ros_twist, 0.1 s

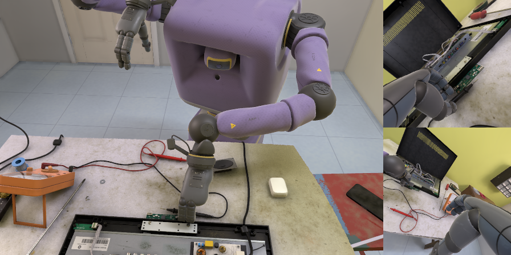R 526 -108 271, 0 0 -100, 100 0 0, 83, tips 17 -11 104, 26 92 107, 7 92 107. L 734 162 21, 4 2 -100, -95 -31 -4, 13, tips 16 -25 106, 26 -54 106, 7 -54 106. Camera 1064 341 610, -67 -35 -65, -47 88 0

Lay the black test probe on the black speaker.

right_twist: {linear: {x: 0.005, y: -0.002, z: -0.003}, angular: {x: 0.00, y: 0.00, z: 0.00}}
right_gripper: {position: 0.083}
right_thumb: {thumb_x: 0.000, thumb_y: 0.000, thumb_z: 0.000}
right_index: {index_x: 0.000, index_y: 0.000, index_z: 0.000}
right_middle: {middle_x: 0.000, middle_y: 0.000, middle_z: 0.000}
left_twist: {linear: {x: -0.009, y: -0.004, z: -0.004}, angular: {x: 0.00, y: 0.00, z: 0.00}}
left_gripper: {position: 0.006}
left_thumb: {thumb_x: 0.001, thumb_y: -0.024, thumb_z: 0.000}
left_index: {index_x: 0.000, index_y: 0.021, index_z: 0.002}
left_middle: {middle_x: 0.000, middle_y: 0.025, middle_z: 0.000}
